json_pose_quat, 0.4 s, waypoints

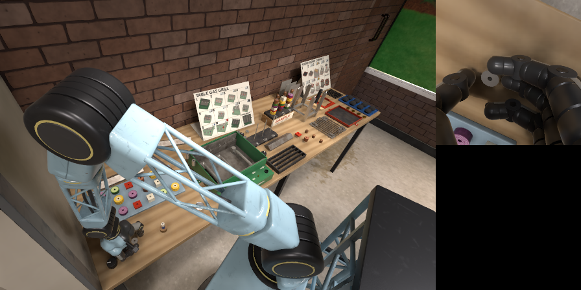R 547 168 15, 0 -17 -99, -2 99 -17, 36, tips 0 -59 176, 30 -15 154, 0 1 171, -30 -19 145. Base. Camera 106 316 947, 37 -63 -68, -82 -57 9
{"arm": {"position": [0.547, 0.168, 0.015], "rotation": [0.001, 0.008, -0.996, 0.086], "gripper": 0.036, "thumb": [0.000, -0.059, 0.176], "index": [0.030, -0.015, 0.154], "middle": [0.000, 0.001, 0.171], "ring": [-0.030, -0.019, 0.145]}, "base": [0.000, 0.000, 0.000]}

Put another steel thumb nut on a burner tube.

{"arm": {"position": [0.547, 0.167, 0.014], "rotation": [0.000, 0.008, -0.996, 0.085], "gripper": 0.026, "thumb": [0.000, -0.046, 0.176], "index": [0.030, -0.012, 0.157], "ring": [-0.030, -0.019, 0.146]}}
